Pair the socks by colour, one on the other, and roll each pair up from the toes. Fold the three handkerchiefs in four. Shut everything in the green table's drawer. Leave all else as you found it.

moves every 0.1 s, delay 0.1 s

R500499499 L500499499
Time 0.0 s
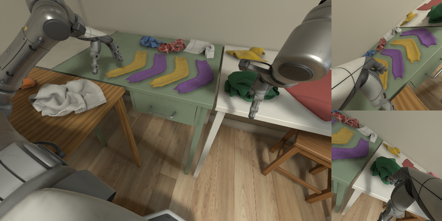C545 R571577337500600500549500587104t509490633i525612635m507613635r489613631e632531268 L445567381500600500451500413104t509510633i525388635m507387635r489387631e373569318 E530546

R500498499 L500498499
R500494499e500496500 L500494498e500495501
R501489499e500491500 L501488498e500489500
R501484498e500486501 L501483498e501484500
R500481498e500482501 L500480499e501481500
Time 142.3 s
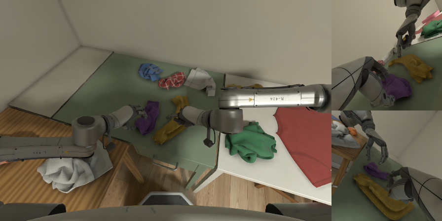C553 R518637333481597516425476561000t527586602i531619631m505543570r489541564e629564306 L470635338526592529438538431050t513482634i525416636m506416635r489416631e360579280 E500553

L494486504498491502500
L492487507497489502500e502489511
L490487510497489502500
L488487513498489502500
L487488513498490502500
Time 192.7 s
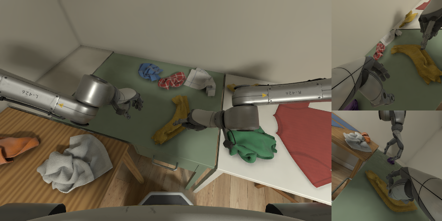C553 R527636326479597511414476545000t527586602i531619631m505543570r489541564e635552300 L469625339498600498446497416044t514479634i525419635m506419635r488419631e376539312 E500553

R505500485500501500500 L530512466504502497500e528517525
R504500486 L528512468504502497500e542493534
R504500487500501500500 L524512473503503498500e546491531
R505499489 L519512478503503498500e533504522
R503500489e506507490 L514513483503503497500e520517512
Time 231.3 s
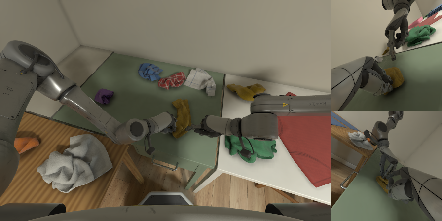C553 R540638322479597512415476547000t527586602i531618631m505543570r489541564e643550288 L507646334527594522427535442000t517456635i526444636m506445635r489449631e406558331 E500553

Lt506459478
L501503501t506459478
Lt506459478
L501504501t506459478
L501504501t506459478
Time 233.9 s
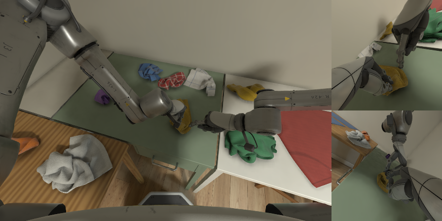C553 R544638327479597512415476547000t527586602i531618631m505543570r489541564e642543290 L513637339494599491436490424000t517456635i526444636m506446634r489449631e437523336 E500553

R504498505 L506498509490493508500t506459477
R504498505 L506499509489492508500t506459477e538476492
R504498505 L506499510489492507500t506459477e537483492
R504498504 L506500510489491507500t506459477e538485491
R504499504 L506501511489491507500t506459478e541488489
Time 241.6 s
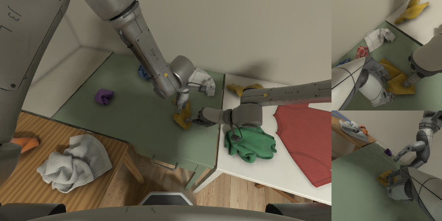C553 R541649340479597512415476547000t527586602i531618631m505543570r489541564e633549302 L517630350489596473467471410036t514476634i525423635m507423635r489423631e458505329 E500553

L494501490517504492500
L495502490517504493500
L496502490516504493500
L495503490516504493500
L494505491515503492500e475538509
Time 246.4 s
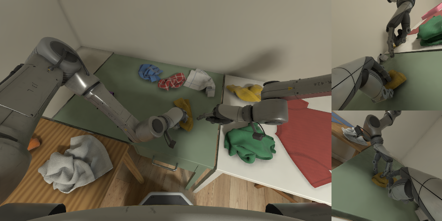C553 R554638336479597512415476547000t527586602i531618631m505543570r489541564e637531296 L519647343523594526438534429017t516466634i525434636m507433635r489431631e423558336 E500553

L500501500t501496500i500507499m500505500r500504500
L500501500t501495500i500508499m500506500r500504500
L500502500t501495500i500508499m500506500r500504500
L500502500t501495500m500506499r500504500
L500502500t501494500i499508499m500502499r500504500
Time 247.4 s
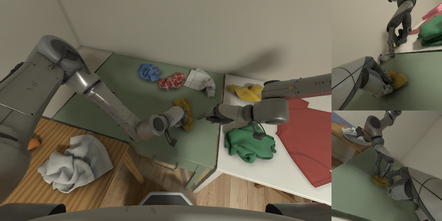C553 R554638336479597512415476547000t527586602i531618631m505543570r489541564e637530296 L520646344523594526438535429001t517458635i526443637m507439635r489445631e425557336 E500553

Lt505460479i494525488m499512495
L500502499t505461479i491522489
Lt505461479
Lt505463479i491525488m500510495
Lt505463479
Lt505463479
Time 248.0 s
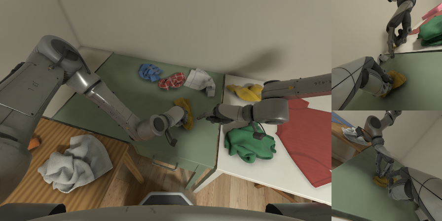C553 R554638336479597512415476547000t527586602i531618631m505543570r489541564e637530296 L520646344523594526438535429000t518454634i528443637m507442634r489449631e425557336 E500553

Lt505463480
Lt505463480
Lt505463480
L499501500t505463480
R499499500 L500495501497498503500t505464480
R500499502 L501489502494496505500t505464480
R501499503 L501486503492496506500t505464480e512472504
R501499502 L501486503492495506500t505464480e515469504
R500499502 L501487505491494506500t505464480e516469502
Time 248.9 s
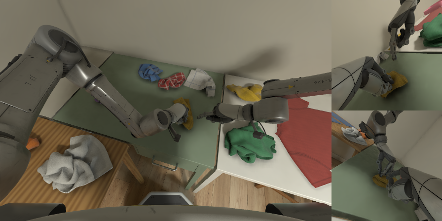C553 R554638337479597512415476547000t527586602i531618631m505543570r489541564e636529296 L520643345515597518440524424000t518454634i528443637m507442635r489449631e429547337 E500553

R500499503 L502489506490493507500t505464480
R501499504 L502490507489493507500t505464480
R501499504 L502491508489492507500t505464480
R501498504 L502491509489492507500t505463479i491526487m498511495
R501499504 L503492510489493507500t505463479
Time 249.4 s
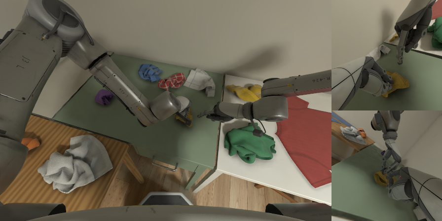C553 R555638339479597512415476547000t527586602i531618631m505543570r489541564e635528298 L521638348502600500449501414000t518454634i528443637m507442635r489449631e439531337 E500553

R501499504 L503494510489493507500t505463479m499511495e529471495
R501499505 L502496511489492507500t505463479i491527487
R501499505 L502498511489491506500t505464479
R501499504 L501499512488490504500t505464479
R501498504 L500500513488490504500t505463479
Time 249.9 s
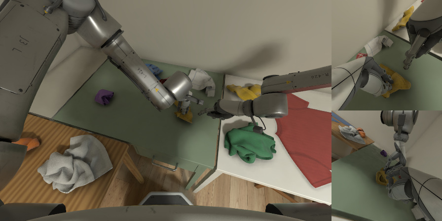C553 R556637342479597512415476547000t527586602i531618631m505543570r489541564e633526300 L522636353492597478464477410000t518454634i528442637m506443634r489449631e452519335 E500553

R501498505 L500500514488490504500t505463479
R501499505 L501500514488490504500t505463479
R501499504 L501501514488490504500t505463479
R500499504 L500502513487490504500t505464479
R500499504 L499503511487490504500t505464479e503526505
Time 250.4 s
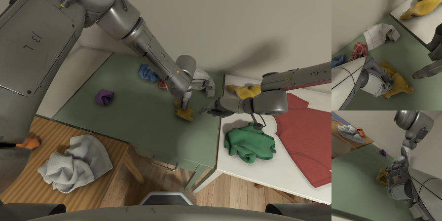C553 R557637345479597512415476547000t527586602i531618631m505543570r489541564e631525302 L523637360492589454482454413000t518454634i528442637m506443634r489449631e461521334 E500553

R500499504 L499504510488491502500t505464480e502528505
R501498503 L499505510489492501500t505464480
R501499502 L498507510489492501500t505464480
R500499502 L497508510490492501500t505464480
R500499502 L497510510490492501500t505464480
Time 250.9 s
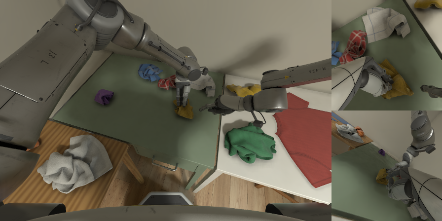C553 R558637347479597512415476547000t527586602i531618631m505543570r489541564e630524303 L523639366498576435497435424000t518453634i528442637m506443634r489449631e461535336 E500553

R500499502 L497510509490493500500t505464480
L498506504494496500500t505464480
Lt505464480
Lt505464480
Lt505464480
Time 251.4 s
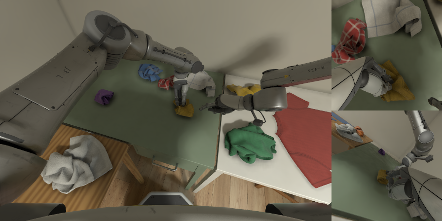C553 R558637348479597512415476547000t527586602i531618631m505543570r489541564e630524303 L523643368504568427503427432000t518453634i528442637m506443634r489449631e463544336 E500553

Lt505464480
Lt505464480
L499500498t505464480
Lt505464480
Lt505464480
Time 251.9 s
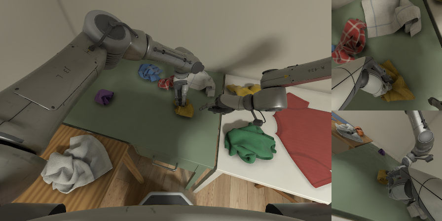C553 R558637348479597512415476547000t527586602i531618631m505543570r489541564e630524303 L523643368503568427503427432000t518453634i528442637m506443634r489449631e462544336 E500553

Lt505464480
Lt505464480
Lt505464480
Lt505464480
Lt505464480
R494499502 Lt505464480
R482500508 Lt505464480
R474501511 Lt505464480
R475502510 Lt505464480
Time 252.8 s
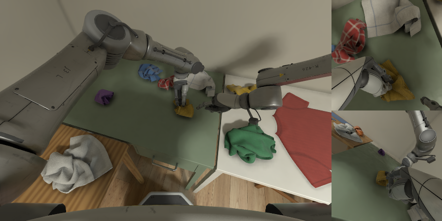C553 R552637351479597511415476547000t527586602i531618631m505543570r489541564e626526307 L523643368503568427503427432000t518453634i528442637m506443634r489449631e462544336 E500553

R481503508 Lt505464480
R487506505 L500499498t505464480
R491510502 Lt505464480
R493513501 L499500499t505464480
R495517501 L499500499t505464480
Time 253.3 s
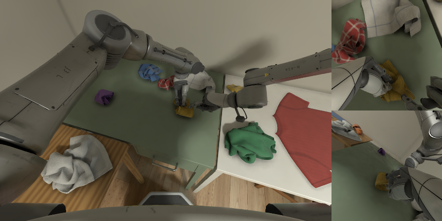C553 R546642354479597511415476547000t527586602i531618631m505543570r489541564e624532311 L523643368503568427503427432000t518453634i528442637m506443634r489449631e463544336 E500553

R496520501 Lt505464480
R497518499 Lt505464480
R499509499 Lt505464480
Lt505464480
Lt505464480
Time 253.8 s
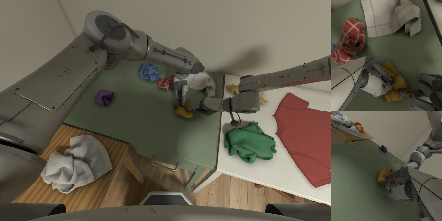C553 R545649355479597512415476547000t527586602i531618631m505543570r489541564e624539312 L523643368503568427503427432000t518453634i528442637m506443634r489449631e463544336 E500553

Lt505464480
Ri500501500 Lt505464480
Lt505464480
Lt505464480
Lt505464480
Ri500499500 Lt504466482i492525489m500508496r500499500
Lt501484491i496509496m500498498r500490501
Lt498510499i498491499m500486500r500483501
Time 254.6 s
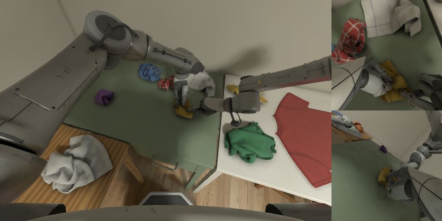C553 R545649355479597512415476547000t527586602i531619631m505543570r489541564e624539312 L523643368503568427503427432000t518454634i527442637m506443634r489446632e463544336 E500553

Lt496522500i500481499m500483501r500481500
Lt496524501i499479499m501481502r500489499
Lt497515501i499486499m500490501r500490499
Lt499504501i499496500m500494501r500493500
Lm500495501
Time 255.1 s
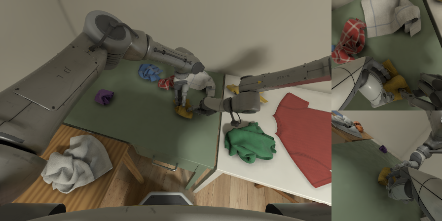C553 R545649355479597512415476547000t527586602i531619631m505543570r489541564e624539312 L523643368503568427503427432038t514477634i525422635m506425635r489423631e463544336 E500553

Lt500499500
L499499498i500500499m500495501
Ri500500501 L499498497m500494501
L498497497
L498496498m501495501
L499496499i500500501
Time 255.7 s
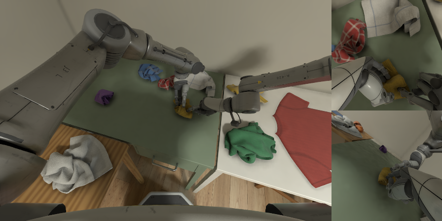C553 R545649355479597512415476547000t527586602i531619632m505543570r489541564e624539312 L523642368503569427504427432039t514476634i525422635m506421635r489422631e462543336 E500553

L499496500m500498501
L499494502m500500501
Ri499499499 L498492503m500502500
L498490503m500503499
L499488503m500503499
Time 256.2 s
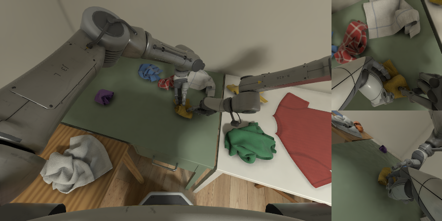C553 R545649355479597512415476547000t527586602i531618631m505543570r489541564e624539312 L523639369503568427504427432039t514476634i525422636m507420636r489422631e462542336 E500553

L499484503
L498483501502501500500e501488499
Ri501500500 L497485497507503500500
L496488493512504500500
Ri501500501 L496489492513504500500
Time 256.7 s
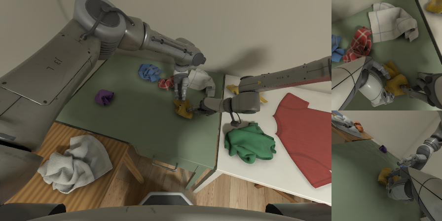C553 R545650354479597512415476547000t527586602i531619630m505543570r489541564e624540312 L522633370502573432502432427038t514476634i525422636m507422635r489422631e460531335 E500553

L496491492513505500500
Ri500499501 L496494492513505500500
L497495491514504499500
L496496491516504498500
L496498489517504498500e509474490
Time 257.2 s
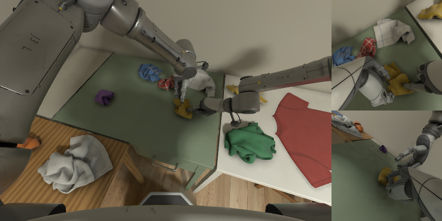C553 R545650355479597512415476547000t527586602i531619631m505543570r489541564e624540312 L520630367497588453495453412038t514476634i525422636m507422635r489422631e461514332 E500553

L496499487517504498500e500486495
L496501486517504498500e486501503
Ri499499500 L496501488517504497500e478512508
L498501488517504497500
L499501489518504497500
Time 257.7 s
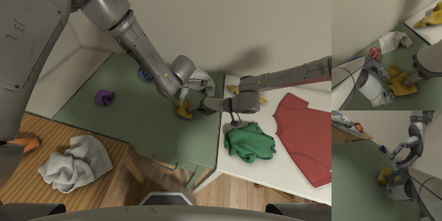C553 R545649355479597512415476547000t527586602i531618631m505543570r489541564e624539312 L519630362498599483486483402038t514476634i525422636m507422635r489422631e455512332 E500553

L499502489517504497500
Ri500500499 L498504490516504497500e483531510
L497506491516504496500e480538511
L497507492516503496500e480542510
Ri501501500 L497508493516503496500e485546507
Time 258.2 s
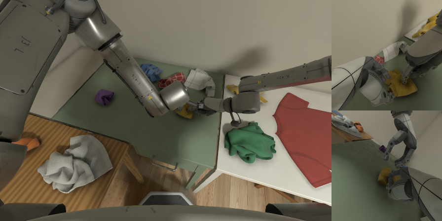C553 R545650355479597512415476547000t527586602i531618630m505543570r489541564e624540312 L518633358503599513478514403038t514476634i525422636m507422635r489422631e446528337 E500553

L497510493516504496500e485548505
Ri500500501 L498509494513503497500e489540503
L498506497507501498500e493523502
Le498509500
hold
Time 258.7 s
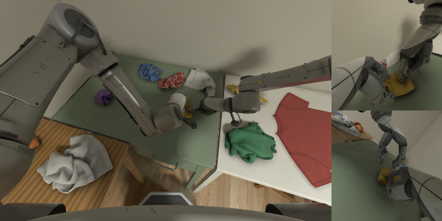C553 R545649355479597512415476547000t527586602i531619631m505543570r489541564e624539312 L518636356510594533475534409038t514476634i525422636m507422635r489422631e442542338 E500553

hold
hold
L499502499500501500500i500501500m500501500e495508501
L500505499500503500500e491513500
L501506499501503500500e492516500
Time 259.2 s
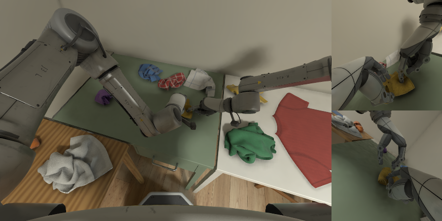C553 R545649355479597512415476547000t527586602i531619631m505543570r489541564e624539312 L518637356510594533474534410037t514476634i525423636m507423635r489422631e440545338 E500553

R499498499 L501506499500503500500e493514499
R501491497 L502506498500503500500
R503483497 L502505498500503500500
R506484495 L501507497500503500500
R508483495 L502506497
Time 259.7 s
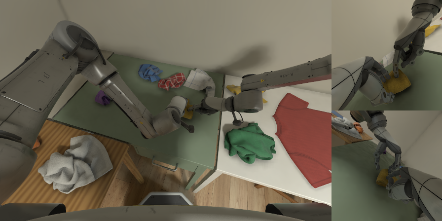C553 R546645354479597512415476547000t527586602i531619631m505543570r489541564e625535311 L520642356511594532469534411037t514476634i525423636m507423635r489422631e439550338 E500553

R511485494 L502507497500502499500
R513485493 L503506497
R515486493 L502505498500502500500
R518487492 L503506497500502500500
R521488491 L503506497500502500500
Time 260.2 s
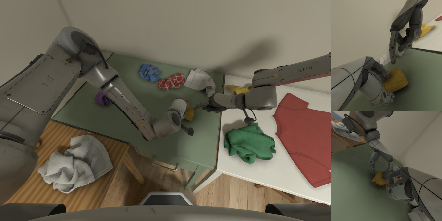C553 R554637351479597512415476547000t527586602i531619631m505543570r489541564e628526305 L522645355513594532466534412037t514476634i525423636m507423635r489422631e439554338 E500553

R521490491 L503506497500502500500e505503500
R512494494
hold
Lt500501500
R499500500 Li500500499
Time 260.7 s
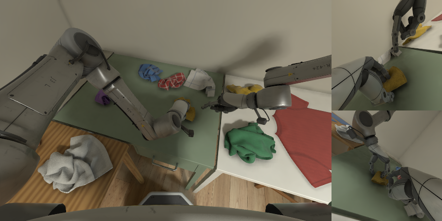C553 R560635349479597512415476547000t527586602i531619631m505543570r489541564e630521302 L523646354513594531464534413036t514475634i525423636m507423635r489422631e441554338 E500553

R500499499 Lm499499500
hold
hold
hold
Lt500502501
hold
Li500500501m501500500
hold
hold
hold
Lt500503500m500501500
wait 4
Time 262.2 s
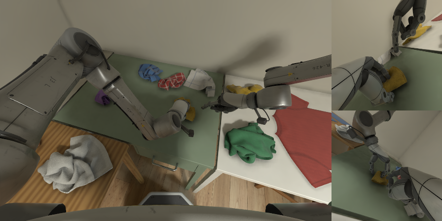C553 R560635349479597512415476547000t527586602i531619631m505543570r489541564e630521302 L523646355513594531464534413036t514475634i525423636m507423635r489422631e441554338 E500553

Lt500498500i500505499m500503500r500504500
L500502500t501496500i500507499m500505500r500505500
L500502501i500506500r500505500
L500501501t500497500i500504500m500505500r500505500
L500501500t500497500i500505500m500505500r500505500
L500501500t500497500i500506500r500505500
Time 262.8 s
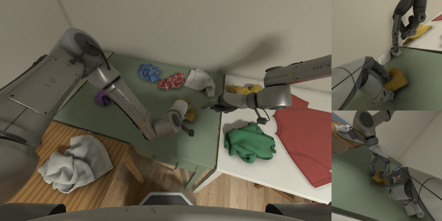C553 R560635349479597512415476547000t527586602i531619631m505543570r489541564e630521302 L523647355513594532464534413025t515471634i525430636m507429635r489430631e441554338 E500553

L500501500t501497500m500505500r500505500
L500501500500500500500t501496500i500506499m500505500r500505500
L500502500i500507499m500505500r500506500
L499502500t501496500m500505500r500506500
L499502500t501496500i499506500m500505500r500506500
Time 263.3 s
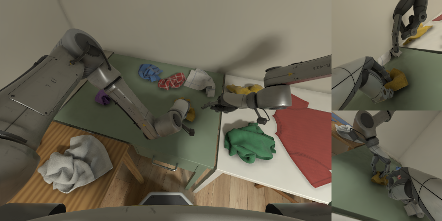C553 R560635349479597512415476547000t527586602i531619631m505543570r489541564e630521302 L523646356513594532464535413015t516467634i526436636m507434635r489438632e441554338 E500553

L500502501t501495500i499506500m500500499r500506499
Lt501495500i499507499m500499499r500507499
L499503500t501494500i500509499m500499500r500506499
L499503500t501493500i500504499m500498501r500505500
Lt501492499i499503498r500504500
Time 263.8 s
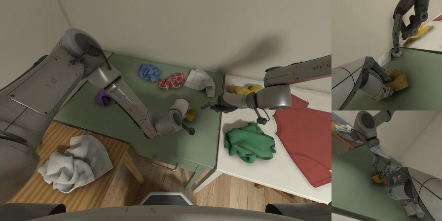C553 R560635349479597512415476547000t527586602i531619631m505543570r489541564e630521302 L524646357514594532464535413010t516464636i526441637m507435634r489446632e441554338 E500553

Lt502482494i497513495m500504499r500501500
Lt504468486i495522491m500508497
Lt505459479i493529488m499511496
Lt505461480
Lt505461480m499511496r500501499
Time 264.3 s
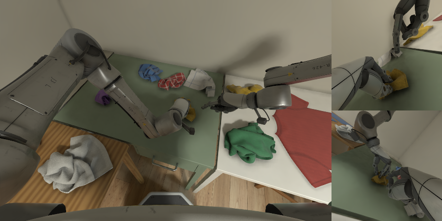C553 R560635349479597512415476547000t527586602i531619631m505543570r489541564e630521302 L524646357514594532464535413003t517460635i527443636m506437634r489446632e441554338 E500553

Lt505460479i492526487r500502499
L499502499t505460479
L499496499t505460479i492527487
L499489499500499500500t505460480
L499483500t505461480e501487501
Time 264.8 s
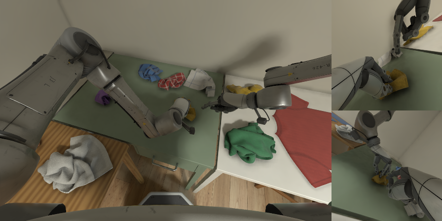C553 R560635349479597512415476547000t527586602i531619631m505543570r489541564e630521302 L524644357513594532465535413003t517459634i527442637m506438635r489447631e440553338 E500553

L499479500500498500500t505461479e501482501
L496475499t505461479m500511495e497479501
L493472499500498500500t505461479e493477501
L490473500500498500500t505461479e489479500
L488473501500497500500t505461479e489478499
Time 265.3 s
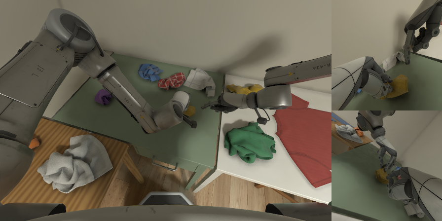C553 R560635349479597512415476547000t527586602i531619631m505543570r489541564e630521302 L521632357512594532468535412003t517459634i527442637m507437635r489447631e438542338 E500553

L486479500500497500500t505461479
L484482499500497500500t505461479
L482484499500497500500t505461479
L480487498500497500500t505461479e487489497
L477490498500497500500t505461479e484488497
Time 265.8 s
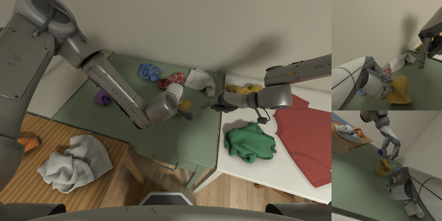C553 R560634349479597512415476547000t527586602i531619631m505543570r489541564e630521302 L513622357511594533473535410003t517459634i527442637m507437635r489447631e430533337 E500553

L478492498500497500500t505461479
L485495499t505461479
L494498499t505461479
Lt505461479
Lt505461479
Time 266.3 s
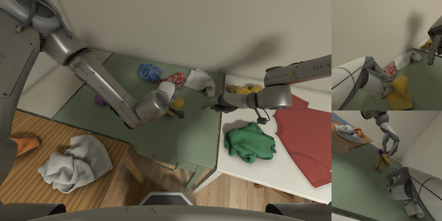C553 R561635349479597512415476547000t527586602i531619631m505543570r489541564e630521302 L507620357510594533475535410003t517459634i527442637m507437635r489448631e425531336 E500553

Lt505461479
Lt505461479
Lt505461479
L493499499500499500500t505461479
L475498499500497500500t505461479e480496496
L458497498500496500500t505461479e462500491
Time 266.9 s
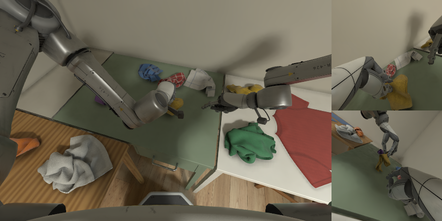C553 R560635348479597512415476547000t527586602i531619631m505543570r489541564e630521302 L502620357509594533477534409003t517459634i527442637m507437635r489448631e422531335 E500553

L450496498500495500500t505461479e448508486
L448497498500495500500t505461479e448509482
L450498500500495500500t505461479e454500481
L451498501500495500500t505461479e452505476
L451498501500495501500t505461479e449507472
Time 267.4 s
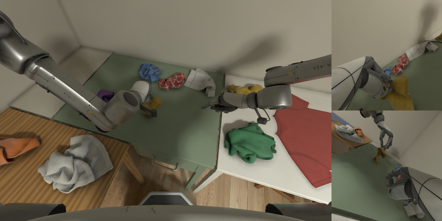C553 R561635349479597512415476547000t527586602i531619631m505543570r489541564e630521302 L477619357506594534485534407003t517459634i527442637m507437635r489448631e395533326 E500553

L450499502500495500500t505461479e453501470
L450499504500496500500t505461479e455501466
L449500504499496500500t505461479e456502462
L447500505499496500500t505461479e462497461
L447499506499496500500t505461479e468491462
